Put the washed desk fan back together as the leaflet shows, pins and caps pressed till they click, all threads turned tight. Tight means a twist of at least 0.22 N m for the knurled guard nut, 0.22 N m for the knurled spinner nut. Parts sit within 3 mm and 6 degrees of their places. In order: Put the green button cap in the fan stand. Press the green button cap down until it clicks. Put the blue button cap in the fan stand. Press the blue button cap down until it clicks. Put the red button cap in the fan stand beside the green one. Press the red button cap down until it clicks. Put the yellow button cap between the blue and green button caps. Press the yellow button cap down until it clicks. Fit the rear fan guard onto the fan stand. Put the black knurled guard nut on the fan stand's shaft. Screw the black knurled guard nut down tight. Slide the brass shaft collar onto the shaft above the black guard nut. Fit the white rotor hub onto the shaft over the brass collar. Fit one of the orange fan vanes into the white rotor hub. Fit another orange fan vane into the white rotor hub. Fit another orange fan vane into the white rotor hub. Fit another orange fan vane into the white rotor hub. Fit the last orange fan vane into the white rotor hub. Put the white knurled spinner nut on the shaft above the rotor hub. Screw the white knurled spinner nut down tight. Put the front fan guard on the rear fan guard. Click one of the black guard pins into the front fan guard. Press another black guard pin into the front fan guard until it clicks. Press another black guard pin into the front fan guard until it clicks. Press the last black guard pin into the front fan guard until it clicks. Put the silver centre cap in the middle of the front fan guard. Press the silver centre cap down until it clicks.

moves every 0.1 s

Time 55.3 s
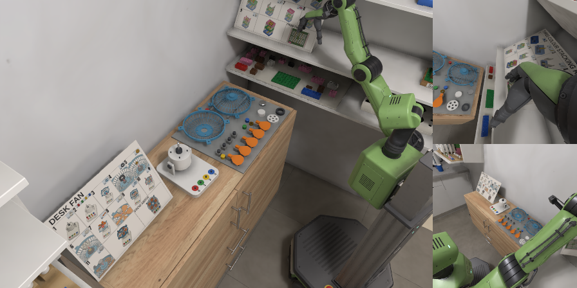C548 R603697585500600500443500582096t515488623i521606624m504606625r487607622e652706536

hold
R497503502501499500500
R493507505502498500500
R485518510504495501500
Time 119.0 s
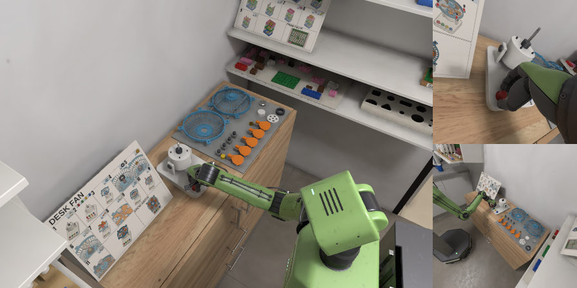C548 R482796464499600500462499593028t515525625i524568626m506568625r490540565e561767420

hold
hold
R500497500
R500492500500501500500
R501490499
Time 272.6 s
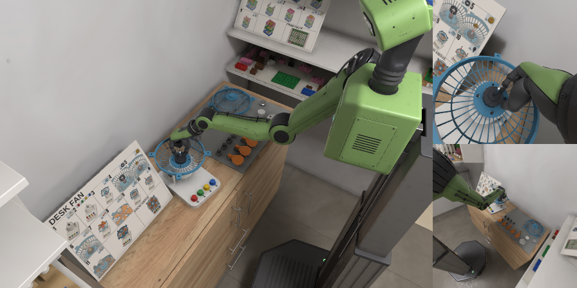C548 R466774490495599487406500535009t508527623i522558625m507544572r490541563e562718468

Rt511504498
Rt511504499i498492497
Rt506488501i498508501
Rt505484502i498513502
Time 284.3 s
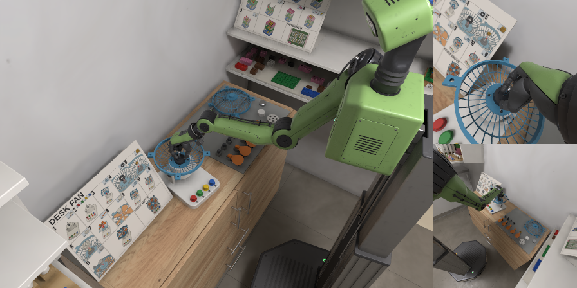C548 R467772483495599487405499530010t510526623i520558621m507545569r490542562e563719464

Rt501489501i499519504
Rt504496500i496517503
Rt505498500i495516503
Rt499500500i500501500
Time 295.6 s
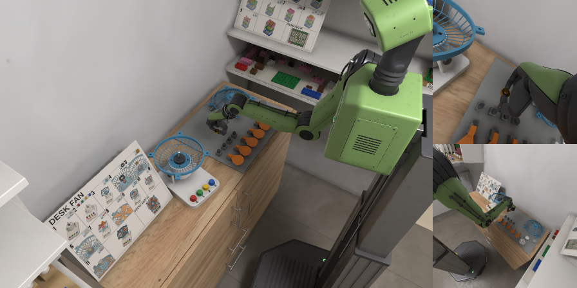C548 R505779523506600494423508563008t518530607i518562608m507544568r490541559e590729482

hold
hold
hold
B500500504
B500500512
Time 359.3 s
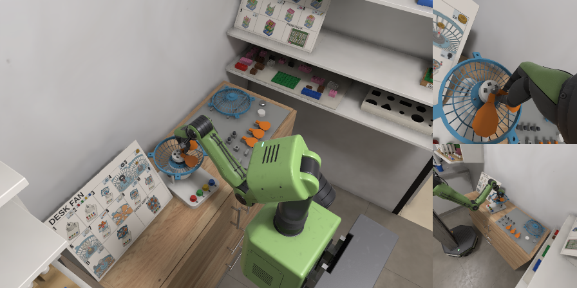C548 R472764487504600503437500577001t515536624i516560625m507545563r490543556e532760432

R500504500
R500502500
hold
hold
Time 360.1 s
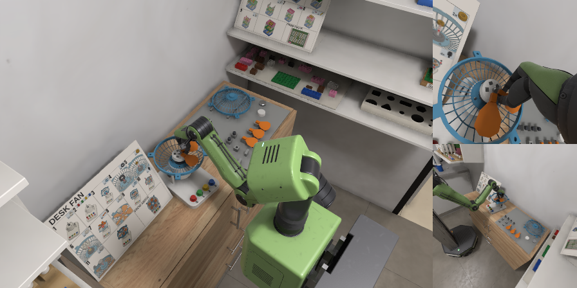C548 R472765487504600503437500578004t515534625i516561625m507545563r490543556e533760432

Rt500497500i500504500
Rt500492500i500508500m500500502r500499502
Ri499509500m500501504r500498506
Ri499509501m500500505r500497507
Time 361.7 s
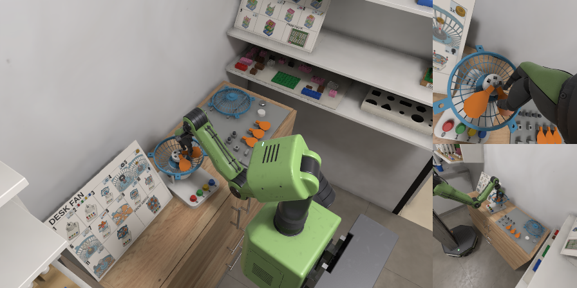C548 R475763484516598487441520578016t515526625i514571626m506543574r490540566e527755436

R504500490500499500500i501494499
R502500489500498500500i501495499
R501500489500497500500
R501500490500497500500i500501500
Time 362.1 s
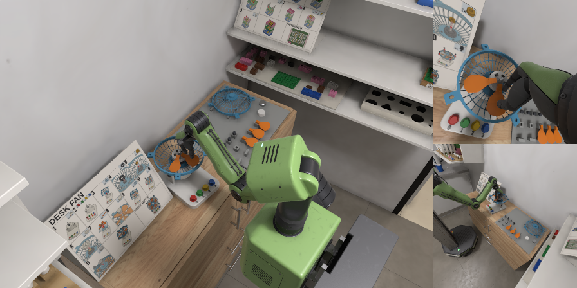C548 R476763479517598487439520577013t515526625i515565625m506543574r490540566e528757434

R500501492
R500500494500498500500i500502501
R500498497
R500494499
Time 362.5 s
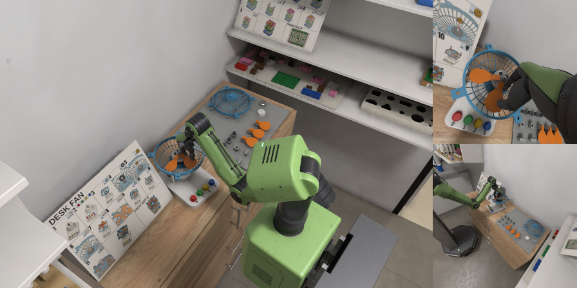C548 R477763477517598487438521575014t515526625i515567626m506543574r490540566e528758432

R500489500502499501500
R500485500504498502500
R503481503506499504500
R506476507508502506500
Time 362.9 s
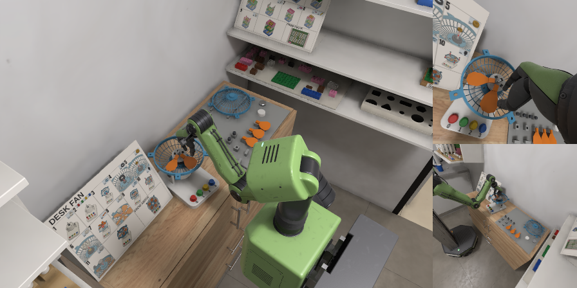C548 R477756479513599494436513576014t515526625i516567626m506543574r490540566e528757433

R513482516507509507500
R520498527503518505500
R527515535499525503500
R531525538497528501500
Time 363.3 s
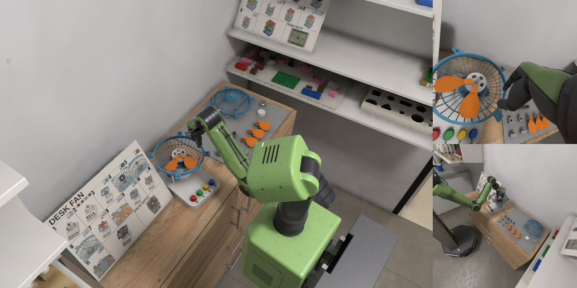C548 R486757490505600495459506591014t515526625i516567626m506543574r490540566e536757439

R535529539496529501500
R539530539497530501500
R543528539499530501500
R546526538500530501500
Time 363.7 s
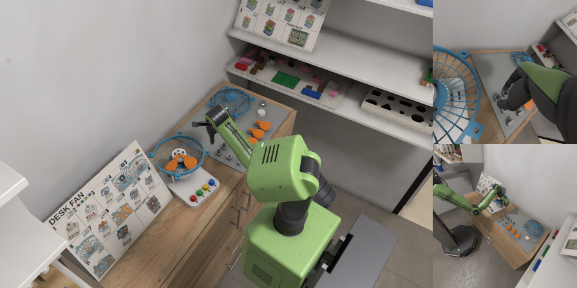C548 R502769506501599490501510599014t515526625i516567626m506543574r490540566e549756445

R548523536501530501500
R551521535503529501500
R553518534505528501500
R555516532505527501500
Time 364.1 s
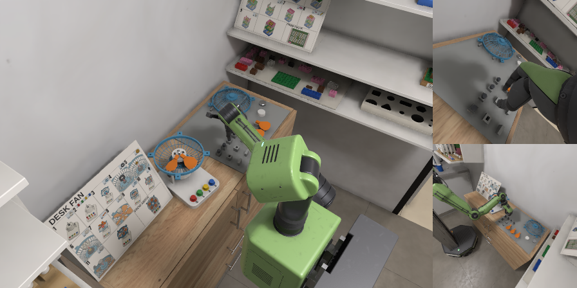C548 R523778521496600495542506591014t515526625i516567626m506543574r490540566e562754450

R552516528506525501500
R548518524506521500500
R536519517505514500500
R521517509503506500500
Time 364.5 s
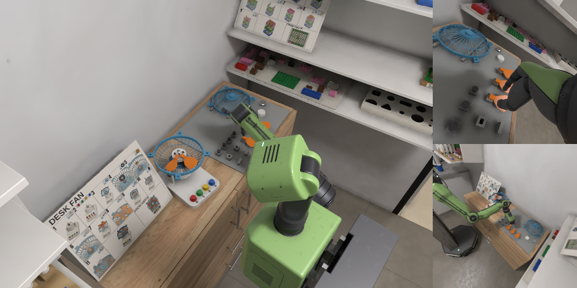C548 R540786531495600503564501577014t515526625i516567626m506543574r490540566e572751452

R509513502502502500500
hold
hold
R500499500
hold
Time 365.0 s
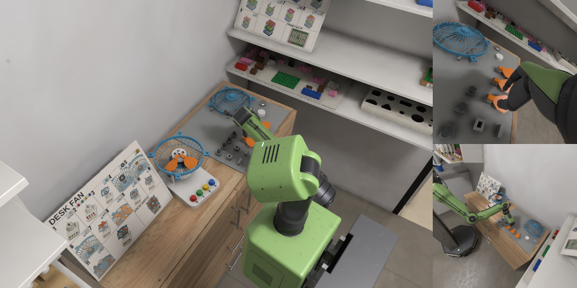C548 R542788531495600505565500576014t515526625i516567626m506543574r490540566e573752451

R498502501500499500500t500501500
R495505503501497501500
R493510504501496501500
R494514504501495501500
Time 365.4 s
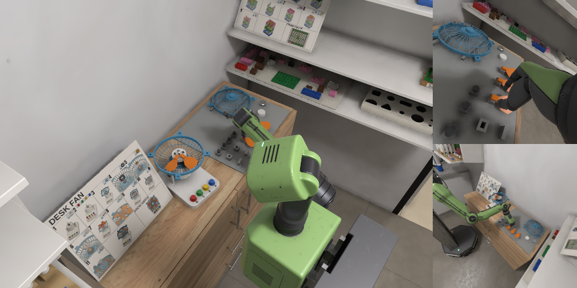C548 R540790532493600505562500578013t515527625i516567626m506543574r490540566e573752450

R496515503500496501500
R498516501500497500500
R499514500500497500500
R500512499500497500500
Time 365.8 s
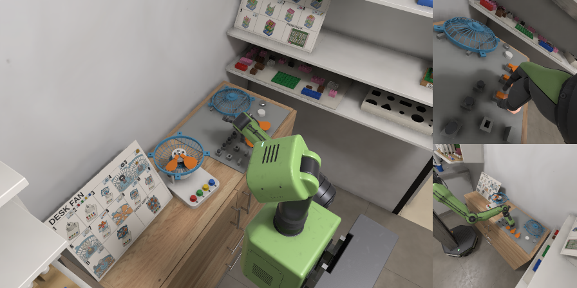C548 R539797533492600505557500582013t515527625i516567626m506543574r490540566e572754449

R500508499
hold
R500501500
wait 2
Rt500506500i500494500
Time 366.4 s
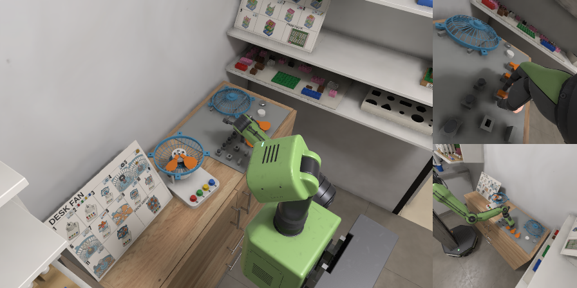C548 R539799533492600505556501583013t515527625i516567626m506543574r490540566e572755448

hold
Ri500493500
Rt500505500i500498500
Rt500505499i501493498
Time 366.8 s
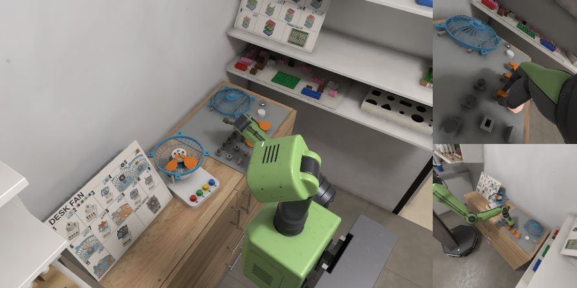C548 R539799533492600505556500583006t515532625i515563627m506543574r490540566e572754448

Rt500507498i501490497m500500498r500501498
R500497500m500500497
R500492499500502500500t500508498i501491498m500500497r500500497
R499481499500504500500t501509497i502491497m500500497r500500497
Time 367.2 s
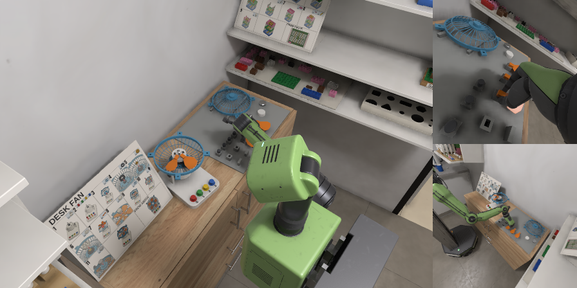C548 R539797533492600505557500582002t515534624i516559625m506543571r490541564e572754449

R498469500500505500500t501511497i502490497m500500497
R492459497499503500500t501512496i502488496m500500497r500501497
R482451492498499500500
R471453484497494500500t502514495i502487495m500500497r500501498
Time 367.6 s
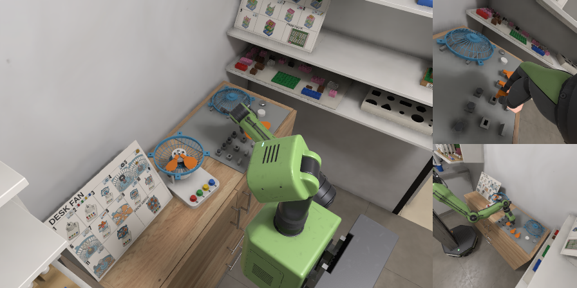C548 R536781531492600504560501580001t515535624i516559625m506543568r490541560e570751452

R460463477497487501500t502515495i502485495r500501498
R452474471496481501500
R449481467496477501500t502517495i503483494m500501498r500501498
R449483465498476501500
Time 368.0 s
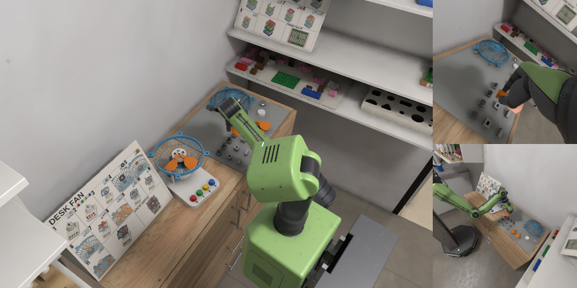C548 R517768519491600497539506592001t515535624i516558626m506544566r490543558e560752451

R450482464499475501500
R452480462499475501500t502517494m500501498r500500499
R454477459500474501500
R457475458502474501500
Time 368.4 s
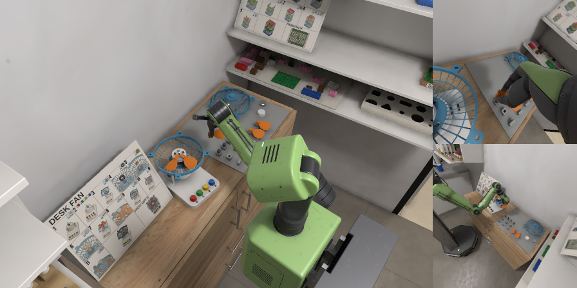C548 R497760504492599494503507600002t515535624i518558626m506545563r490543556e548755446

R459473456503473502500
R462477459504474502500
R464485465504476502500
R466499477503481501500t504516494i501482493
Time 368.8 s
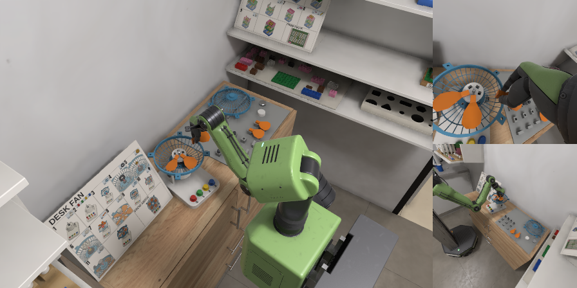C548 R482751487492600497465500594002t515535624i518559626m506545563r490543556e536757439

R471516492500488500500
R479524501499493500500
R489522502499497500500
R496514501
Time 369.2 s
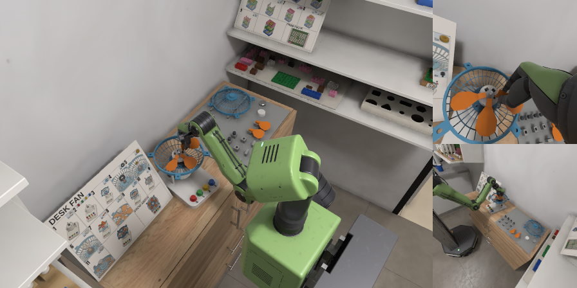C548 R473757486492600496454500589002t517535624i516558626m506545563r490543556e532759434

R499506500
hold
hold
R499500501502495497500
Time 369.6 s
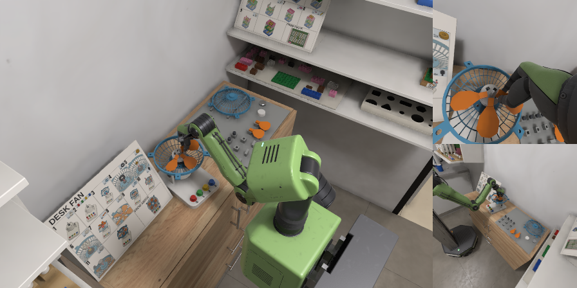C548 R472760486492600495454500589002t517535624i516558626m506545563r490543556e533759433

R499501501503491494500
R499501500502492495500
R500502500501497498500t501517494i503483493
R500502500
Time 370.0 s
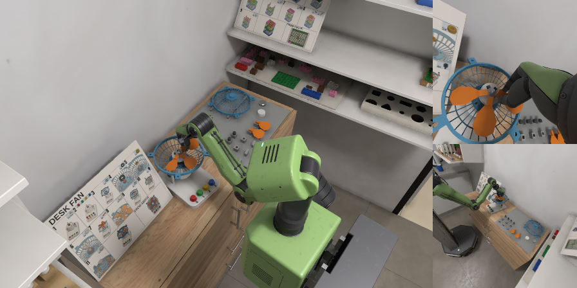C548 R472760486498600498446501584002t517535624i516558626m506545563r490543556e532759433

R500503500
R500504500
R500505500
R500505500
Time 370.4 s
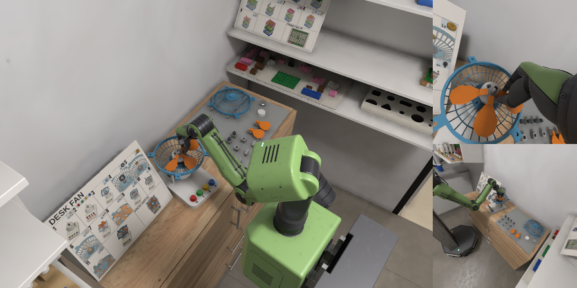C548 R472762486498600498446501584002t517535624i516558625m506545563r490543556e532760433

R500505500
R500506500
R500505500
R500504500t500516494
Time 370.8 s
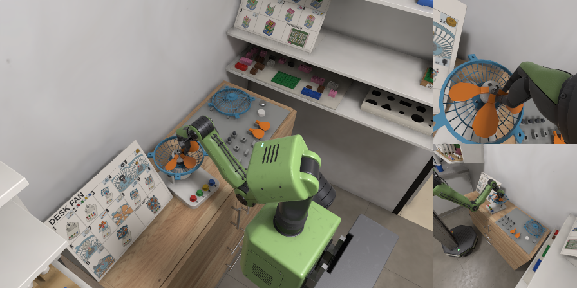C548 R472764486498600498446501584002t517535624i516558625m506545563r490543556e533760432

R500503500
hold
hold
hold
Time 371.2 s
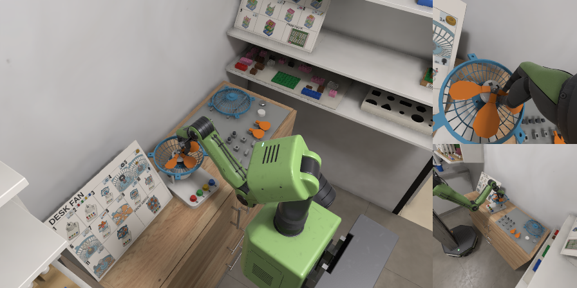C548 R472765486498600498446501584002t516535624i516558625m506545563r490543556e533761432

Rt500512496i502487495
Rt500504499i501496499
Rt500499500i500501500
Rt500498500i500502500
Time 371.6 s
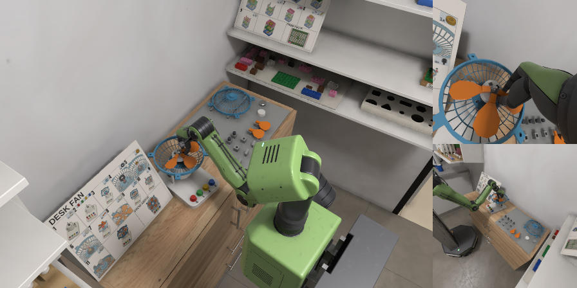C548 R472765486498600498446501584004t516533624i516559626m506545563r490543556e533761432

Rt500497500i499503500
Rt500496500i499504500
Rt500494500i499509500m500498503r500498504
Ri499509500m500499503r500499505
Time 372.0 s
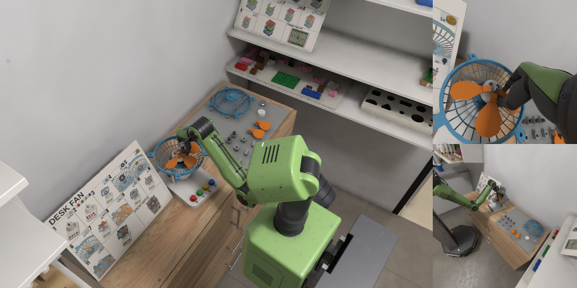C548 R472765486498600498446501584011t516528624i515564625m507544564r490542558e533761432

Rt499497500i499509500m500499507r500499505
Rm500500504r500499505
Ri500499500r500499505
Rm500500502
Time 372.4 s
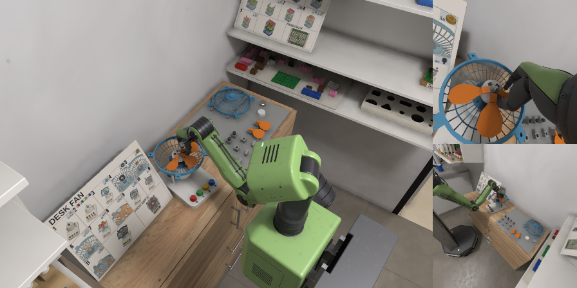C548 R472765486498600498446501584016t515526624i515570625m507544569r490540565e533761432

hold
R499497498495501497500i500498500m500500502
R499495497491503494500m500500502
R501495496488505493500m500500502
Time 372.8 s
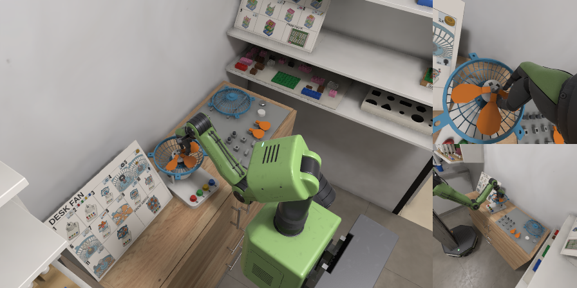C548 R472764485502600491448508585015t515526624i515568625m507543571r490540566e530758434

R503497495489507493500m500500502
R505498494493505496500m500500502
R506499493
R506501491
